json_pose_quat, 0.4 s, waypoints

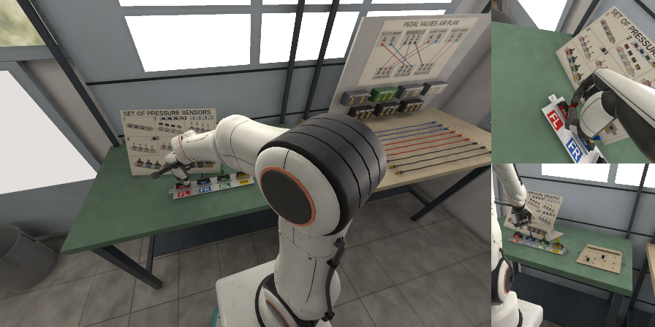R 566 248 912, 0 1 -100, 91 41 1, 0, tips 24 52 153, 27 81 156, 9 65 89, -14 60 79, -31 60 72. Base. Camera 19 132 1492, 69 -21 -70, -30 -95 0
{"arm": {"position": [0.566, 0.248, 0.912], "rotation": [0.002, -0.543, -0.840, -0.006], "gripper": 0.000, "thumb": [0.024, 0.052, 0.153], "index": [0.027, 0.081, 0.156], "middle": [0.009, 0.065, 0.089], "ring": [-0.014, 0.060, 0.079], "little": [-0.031, 0.060, 0.072]}, "base": [0.000, 0.000, 0.000]}

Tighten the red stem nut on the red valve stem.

{"arm": {"position": [0.564, 0.248, 0.908], "rotation": [0.002, -0.641, -0.768, -0.003], "thumb": [0.027, 0.066, 0.147], "index": [0.029, 0.066, 0.148], "middle": [0.009, 0.065, 0.088], "ring": [-0.015, 0.061, 0.079]}, "base": [0.000, 0.000, 0.001]}
